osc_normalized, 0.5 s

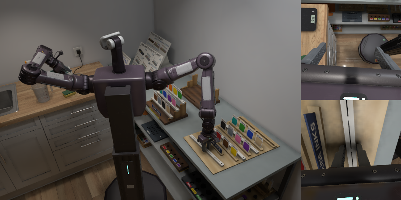R -131 -496 26, 0 0 -100, -47 88 0, 26. L 332 380 360, 22 -60 -77, -94 -35 0, 110. Base. Camera -1214 -172 1162, 82 0 -57, -3 -100 -5

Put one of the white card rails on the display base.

[0.000, 0.004, 0.001, 0.000, 0.000, 0.000, 1.00, 0.000, 0.000, 0.000, 0.000, 0.000, 0.000, -1.00, 0.000, 0.000, 0.000]
